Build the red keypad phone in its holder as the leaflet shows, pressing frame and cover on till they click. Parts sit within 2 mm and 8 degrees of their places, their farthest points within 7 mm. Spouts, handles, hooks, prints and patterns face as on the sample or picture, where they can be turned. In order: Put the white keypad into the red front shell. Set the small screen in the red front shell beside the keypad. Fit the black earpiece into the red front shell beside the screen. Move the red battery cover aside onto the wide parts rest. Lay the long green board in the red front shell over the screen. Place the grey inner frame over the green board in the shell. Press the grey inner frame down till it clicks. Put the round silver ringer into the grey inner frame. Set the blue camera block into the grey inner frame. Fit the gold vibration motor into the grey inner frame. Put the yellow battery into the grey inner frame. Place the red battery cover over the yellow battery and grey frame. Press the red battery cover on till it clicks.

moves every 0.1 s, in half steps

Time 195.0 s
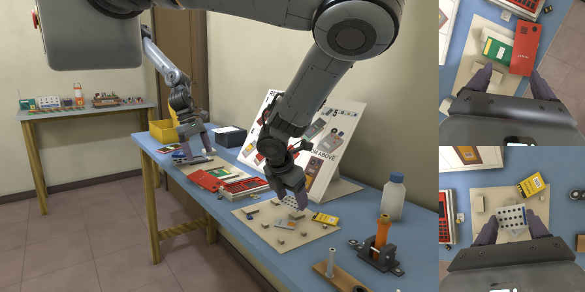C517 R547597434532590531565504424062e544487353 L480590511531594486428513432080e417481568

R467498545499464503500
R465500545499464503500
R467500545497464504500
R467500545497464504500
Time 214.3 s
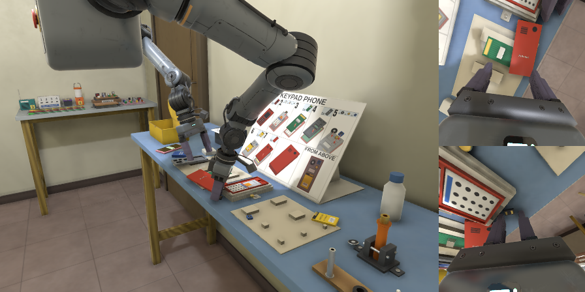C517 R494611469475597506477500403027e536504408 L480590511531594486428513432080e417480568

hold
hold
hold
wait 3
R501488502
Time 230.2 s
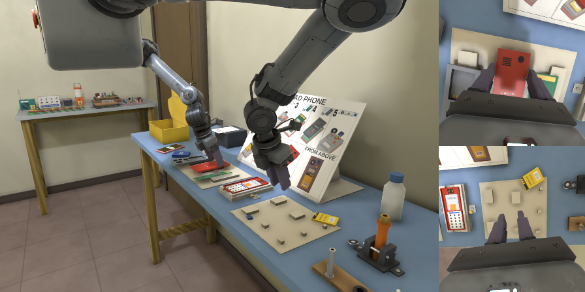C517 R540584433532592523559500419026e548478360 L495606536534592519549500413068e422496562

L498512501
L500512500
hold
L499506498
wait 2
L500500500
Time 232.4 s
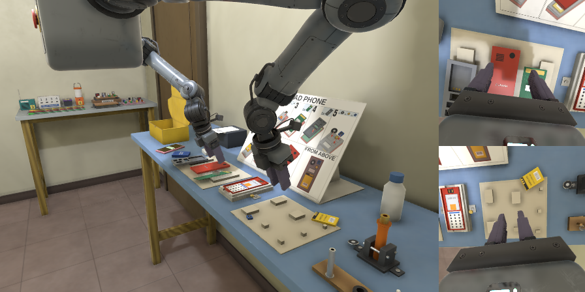C517 R540584433532592523559500419026e548478360 L495599530535592519548500412075e423495563

L506488425501496497500
L506506434501498497500
L506514452
L501516472
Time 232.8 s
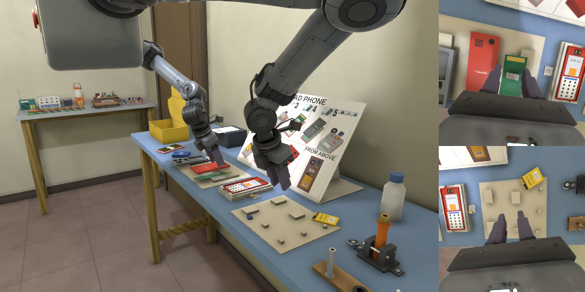C517 R540584433532592523559500419026e548478360 L496599516536591520549499413044e429500558

L501512486
L499506494
L499502498
hold
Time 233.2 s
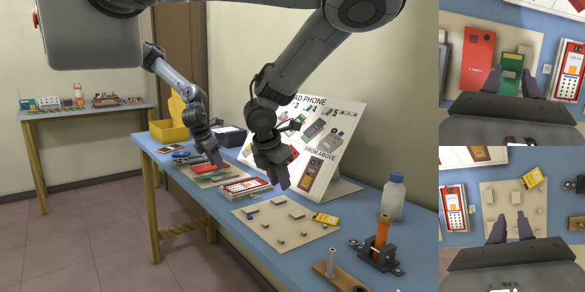C517 R540584433532592523559500419026e548478360 L496601514536591520549499413044e430502557

hold
hold
L501502502499500498500
L501504502495500496500
L499506503487500493500
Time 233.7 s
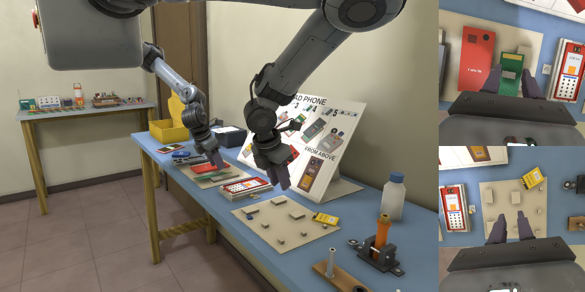C517 R540584433532592523559500419026e548478360 L497602514538591517549496413044e429501558

L497510504482500491500
L497512504481500490500e467488515
L499512503481500490500
L502510504485500492500
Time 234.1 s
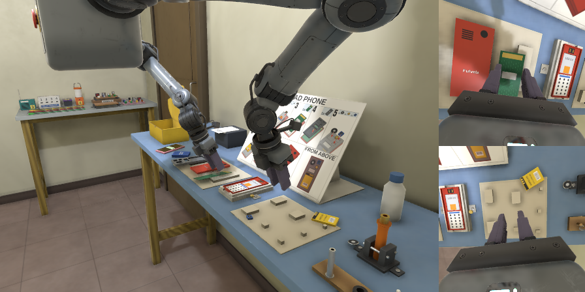C517 R540584433532592523559500419026e548478360 L496604515545589505549480415044e422499561

L499514503490500494500
L500514500
L498514501497500499500
L500508500
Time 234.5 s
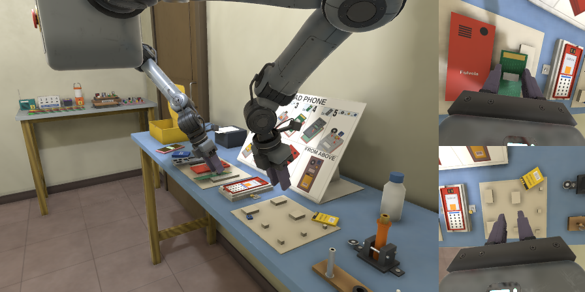C517 R540584433532592523559500419026e548478360 L496607515546589501548476416044e420500561

hold
hold
L500500500500500500483
hold
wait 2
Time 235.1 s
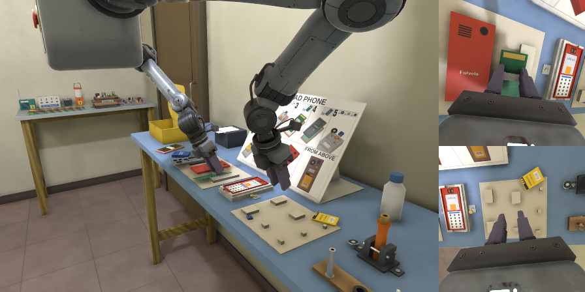C517 R540584433532592523559500419026e548478360 L496607515546589501548476416033e420500561

hold
hold
L500500500500500500494
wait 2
L500488500
L503474496
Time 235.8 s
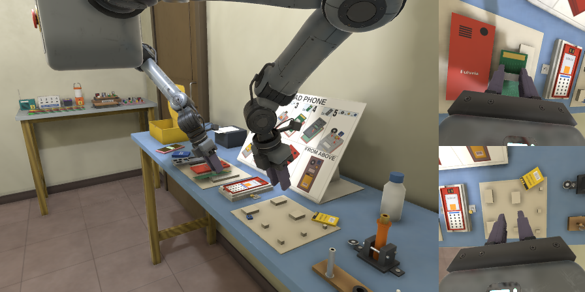C517 R540584433532592523559500419026e548478360 L496605515546589501548476416033e420500561

L512462489504500503500
L524454476506500503500
L542456455510500506500
L558468438514500509500
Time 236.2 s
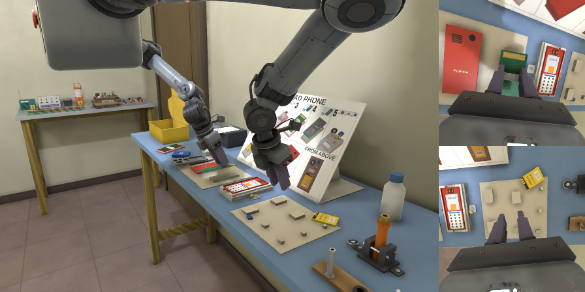C517 R540584433532592523559500419026e548478360 L503596508543590506549482414033e427499560

L567482431516500509500e619522437
L564494432516500509500e616524423
L552502443515500508500
L540510456513500507500
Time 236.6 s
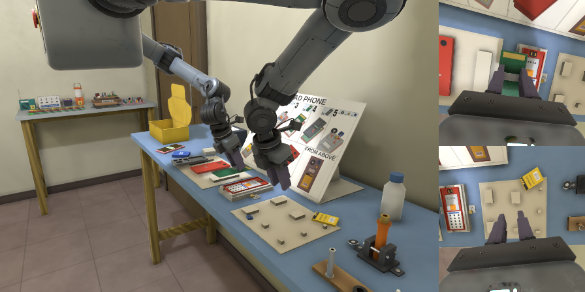C517 R540584433532592523559500419026e548478360 L516595494538591517549496413033e450504545

R498500501 L529518469507500505500
L524522476504500503500
L514522484503500501500
L508518489
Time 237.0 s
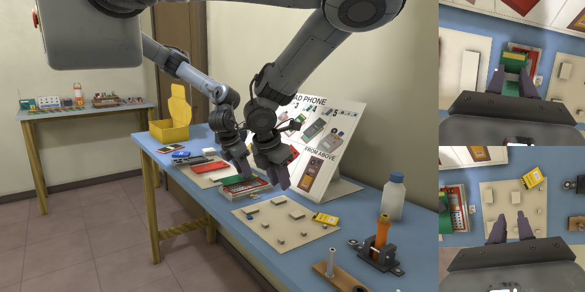C517 R540584433532592523559500419026e548478360 L520600489536591520549499413033e457507536

hold
L502502499
hold
hold
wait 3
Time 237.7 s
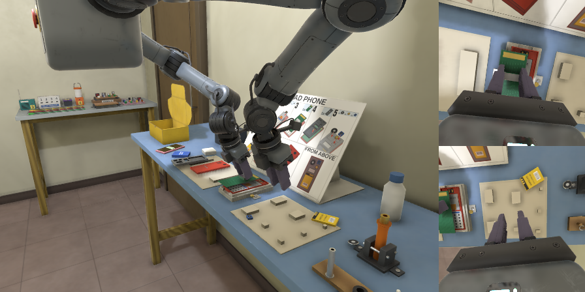C517 R540584433532592523559500419026e548478360 L521601489536591520549499413033e458508536

L506500494
L512502489
L518506483502500499500
L521508484
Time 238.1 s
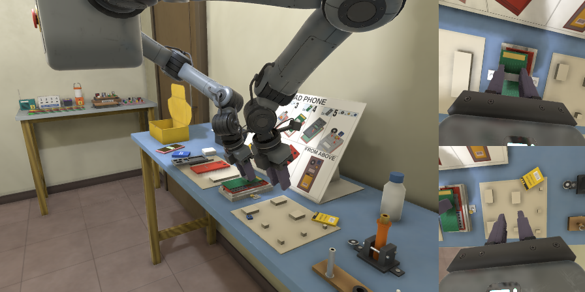C517 R540584433532592523559500419026e548478360 L524602487536591520549500413033e459508533

L518508486
L511508492
L505510497
L502508499
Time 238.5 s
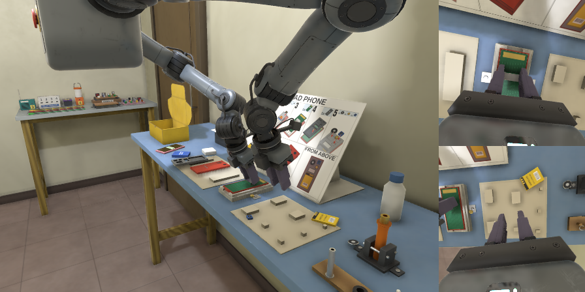C517 R540584433532592523559500419026e548478360 L526604485536591520549500413033e461509530

L500504500
hold
hold
L498502501500500500510
L498502501500500500507
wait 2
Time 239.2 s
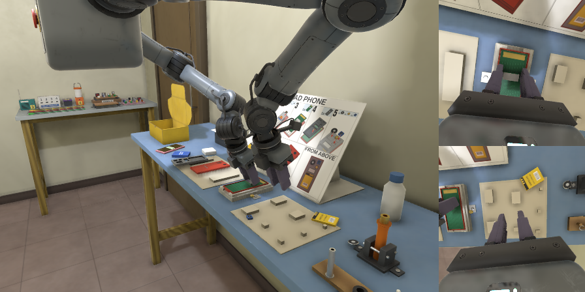C517 R540584433532592523559500419026e548478360 L526604485536591520549500413043e461510530

hold
hold
L500492500
L498480501
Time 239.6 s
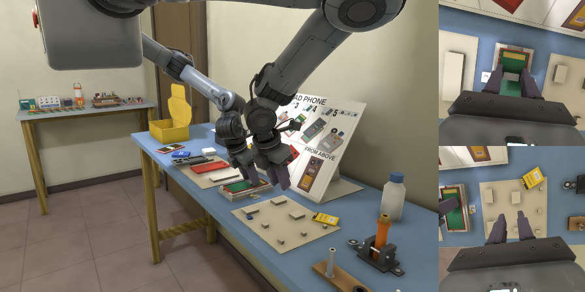C517 R540584433532592523559500419026e548478360 L526603485536591520549500413040e461509530

L489474517501500502500
L469474544499500503500
L452480568498502505536
L443490580496502509500
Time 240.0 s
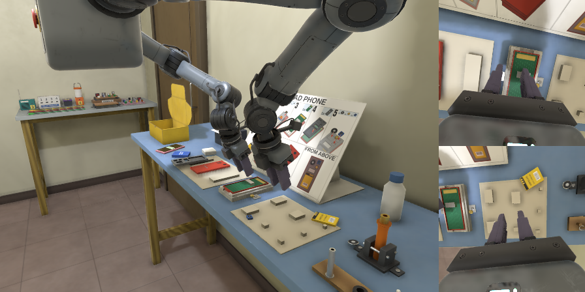C517 R540584433532592523559500419026e548478360 L519598494534592520549501413040e456506539

L439498582494502510500
L437500583495504507500e432468568
L437500585495504507500
L438500585496502509500
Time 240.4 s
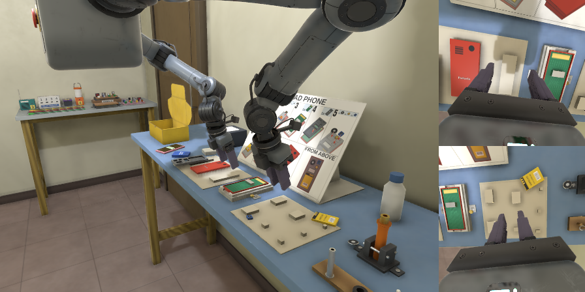C517 R540584433532592523559500419026e548478360 L506598512529595515547500412076e440499554

L438500585497502508500
L438500585497502506500
L437500585496502509500
L438500585496502509500
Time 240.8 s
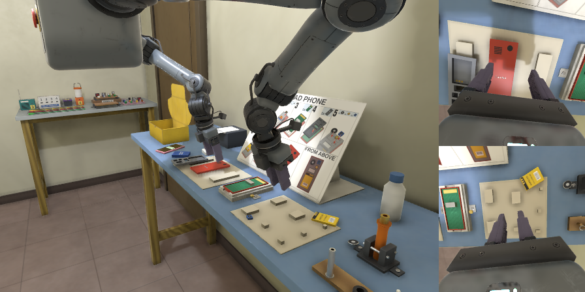C517 R540584433532592523559500419026e548478360 L491598531523597512545500411076e423493563

L441500581495502507500
L443502576497502506500
L450506565497502506500e456478512
L464514551498502505500
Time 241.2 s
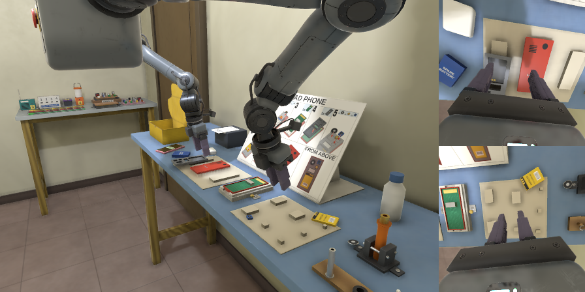C517 R540584433532592523559500419026e548478360 L479598547518598508544500410076e410488567

L474516536498502505500
L483516520
L492512511
L497506504
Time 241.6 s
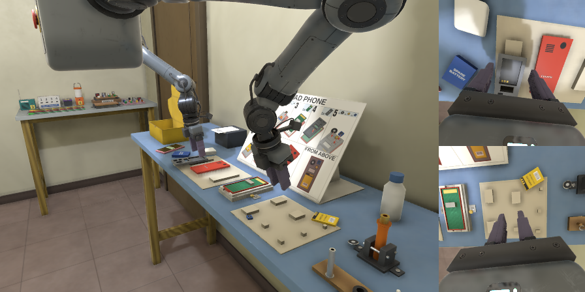C517 R540584433532592523559500419026e548478360 L475601553516598507543500410076e407488567

hold
hold
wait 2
L500506500
L500512500
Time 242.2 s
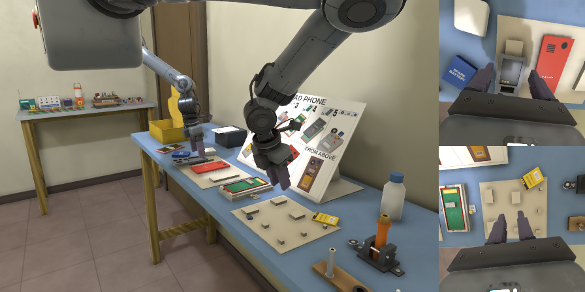C517 R540584433532592523559500419026e548478360 L475602553516598507543500410076e407488567

L500518500
L501520502
L499518503
L498512501
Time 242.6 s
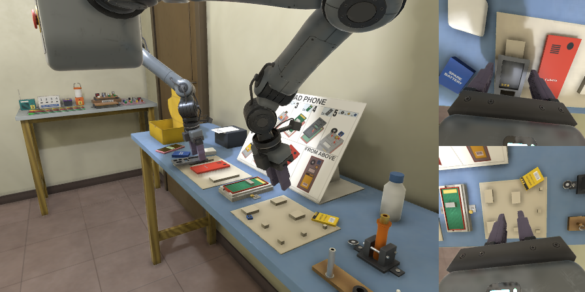C517 R540584433532592523559500419026e548478360 L475606553516598507543500410076e408490566

hold
hold
L500500500500500500483
hold
hold
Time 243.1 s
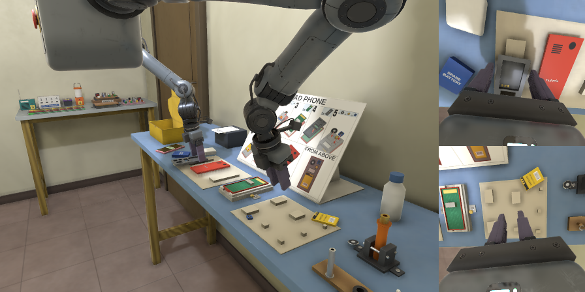C517 R540584433532592523559500419026e548478360 L475607553516598507543500410069e408490566

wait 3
L500500500500500500494
hold
hold
L502488499
L502476499500498500500
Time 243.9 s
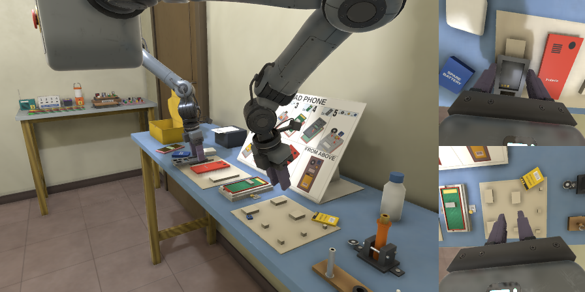C517 R540584433532592523559500419026e548478360 L475606553516598507543500410064e408490566

L504472495500492500500
L505474488500484500500
L511472478500474500500
L517472473501466502500
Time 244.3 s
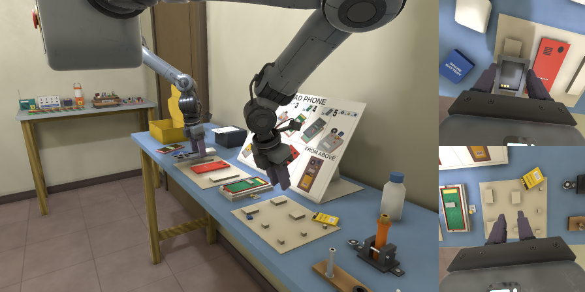C517 R540584433532592523559500419026e548478360 L476600550515598509554500416064e408488567

L521478466501464502500
L520484465500464500500
L515492469500464500500
L512496476500464500500
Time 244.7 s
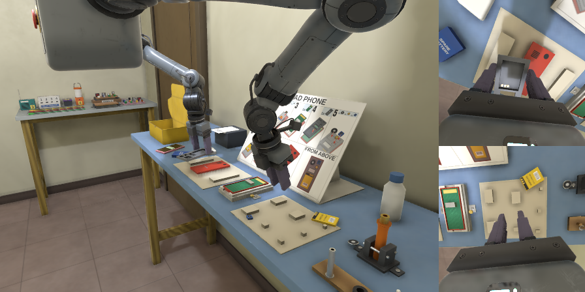C517 R540584433532592523559500419026e548478360 L480596543511598513575500434064e415491566

L513496477500466500500e534506491
L512498476498466501500
L514498475498464501500
L513500473500464500500
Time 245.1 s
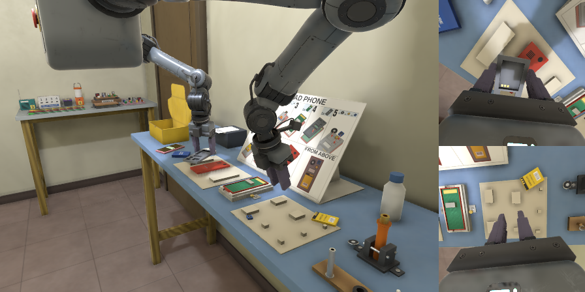C517 R540584433532592523559500419026e548478360 L483595538507599515590500456064e423493563

L515500472500464500500
L514500470501464502500
L516498471501464502500
L515500469500464500500
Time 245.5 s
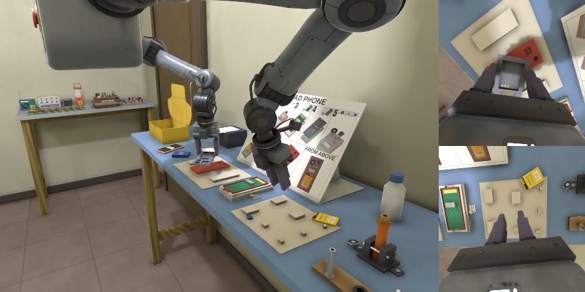C517 R540584433532592523559500419026e548478360 L486595532503598517598501482064e431497559

L514500470500464500500e541502483
L514500470500464500500e546490485
L516498471500464500500e545488483
L516500471498464501500e544488481
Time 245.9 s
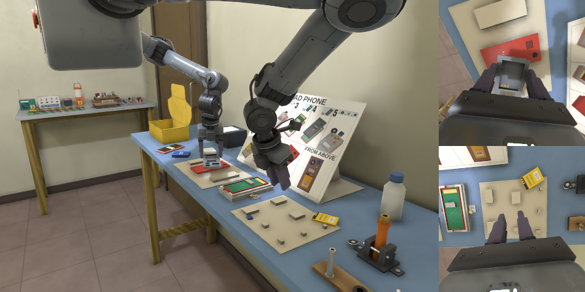C517 R540584433532592523559500419026e548478360 L490595525498598517599500510064e440496555

L515500469498464501500e543488479
L514500470500464500500e541490479
L514500470500466500500e541488479
L515498469500466500500e538488478
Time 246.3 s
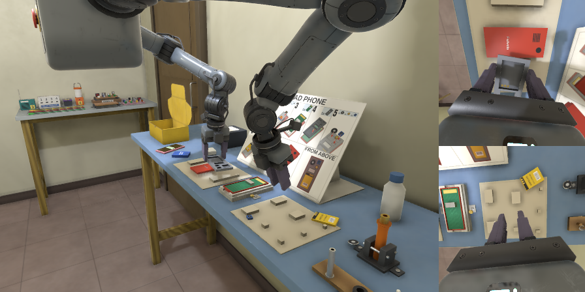C517 R540584433532592523559500419026e548478360 L493596519493599516593501537064e450494551

L515498469500464500500e537488476
L516500471500464500500e535488477
L515500469500464500500e534486478
L514498470500464500500e531488477
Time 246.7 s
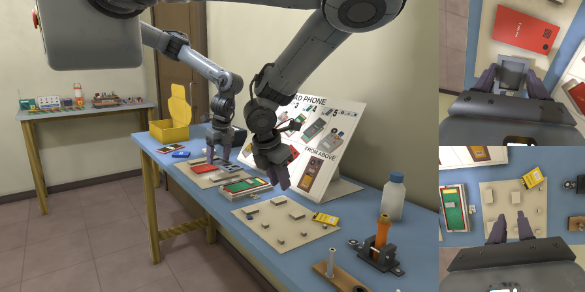C517 R540584433532592523559500419026e548478360 L496595512489599513579500561064e458491545

L515498469500464500500e528490476
L515500469498464501500e526492477
L517500468498466501500e524498476
L515500469500466500500e522498477
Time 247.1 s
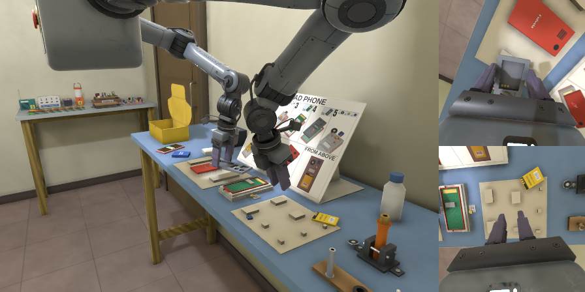C517 R540584433532592523559500419026e548478360 L500595505486598510560501580064e464490540

L515500469500464500500e520494478
L516500471500464500500e517500480
L515498469499464498500e513508482
L514500467500464500500
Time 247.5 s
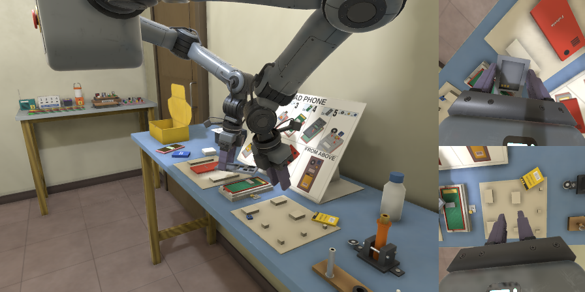C517 R540584433532592523559500419026e548478360 L504595498484599505535501594064e468490536

L514500467500466500500e514504479
L517500468500466500500e515494481
L518498470500464500500e511498483
L516500471500464500500
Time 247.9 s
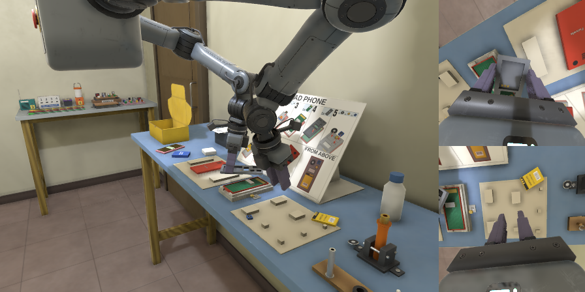C517 R540584433532592523559500419026e548478360 L507595491483598501509501600064e471490531

L515500469500466500500
L516500471500466500500
L515504472500464500500
L514506475499464498500
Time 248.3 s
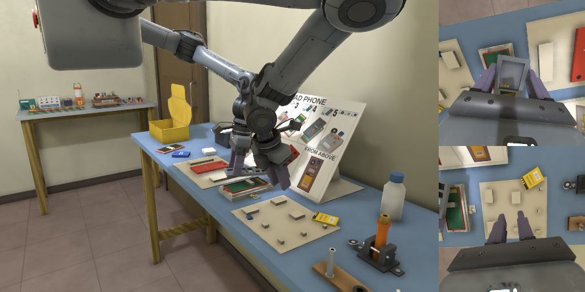C517 R540584433532592523559500419026e548478360 L511596485483598496481500598064e472494527

L514510475499466498500
L514512475500468500500
L512514480500472500500
L509512486500478500500
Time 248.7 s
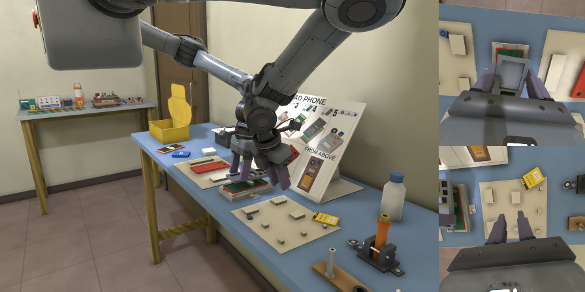C517 R540584433532592523559500419026e548478360 L514598479484598492458501591064e472498524

L505508493500484500500
L502506495500490500500
L501504497
hold
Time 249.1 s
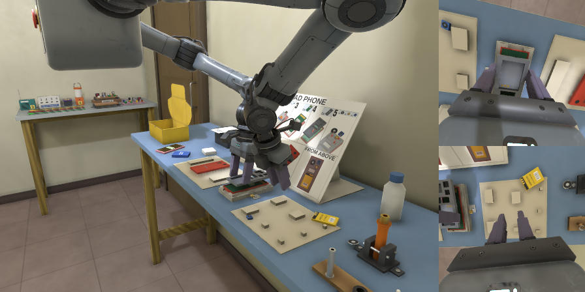C517 R540584433532592523559500419026e548478360 L514600478485598491450501587064e472499523

hold
hold
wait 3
L491502496502500499500
L482506491
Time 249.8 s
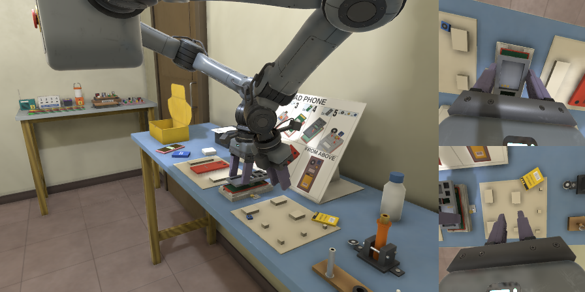C517 R540584433532592523559500419026e548478360 L513600478485599491451500587064e471500523

L482512491
L490514494
L496514497e505502493
L500512500
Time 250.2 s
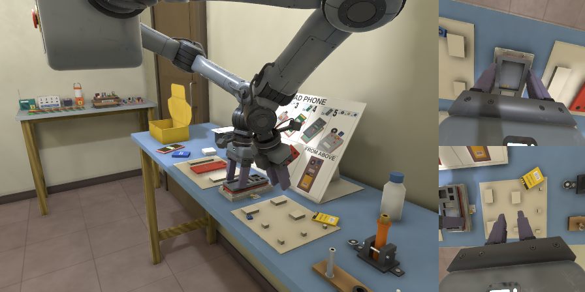C517 R540584433532592523559500419026e548478360 L511603477485599492451500587064e471501523

L501506502
hold
hold
L500500500500500500510
L500500500500500500507
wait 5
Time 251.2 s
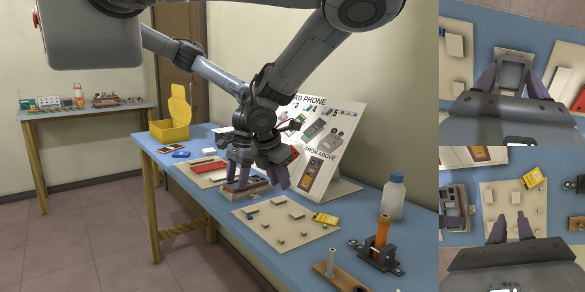C517 R540584433532592523559500419026e548478360 L511604477485599491451500587065e471501523

hold
hold
L500490500
L503482501
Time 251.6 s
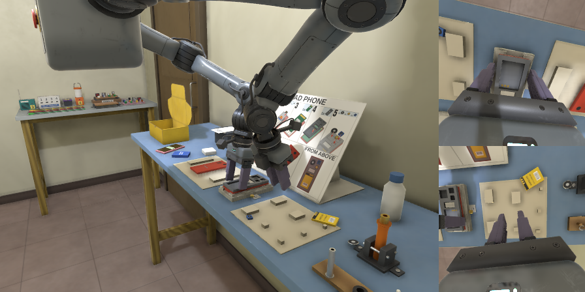C517 R540584433532592523559500419026e548478360 L511603477485599491451500587071e471501523

L515488508
L527496517500500500472
L530500518
L525502514
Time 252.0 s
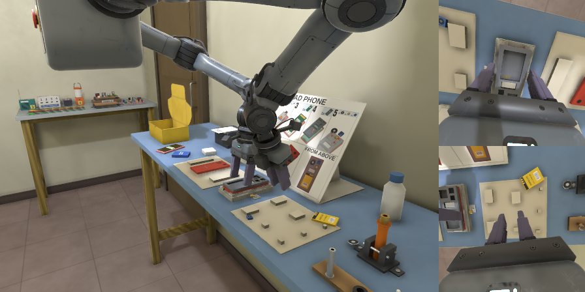C517 R540584433532592523559500419026e548478360 L516601479485599491451500587065e472499522

L513504507
L504504503
hold
hold
